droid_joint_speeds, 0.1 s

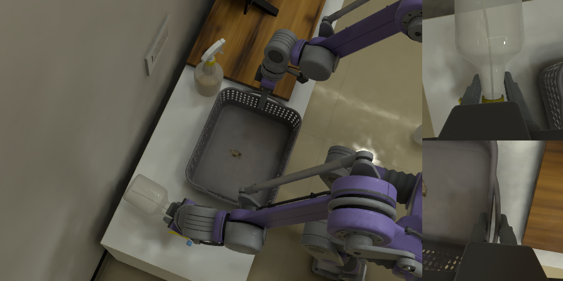R joints 5 39 141 10 77 -7, 441 -190 64, 0 14 -99, 0 -99 -14, 18. L joints 8 43 138 18 56 -23, 556 216 69, 38 -17 -91, -15 -98 12, 32. Torso joints 43. Camera 408 467 1294, 10 -36 -93, -93 -36 5

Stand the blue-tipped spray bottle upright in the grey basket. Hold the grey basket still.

[0.00, 0.00, 0.00, 0.00, 0.00, 0.00, 0.84, 0.00, 0.00, 0.00, 0.00, 0.00, 0.00, 0.67, 0.000]
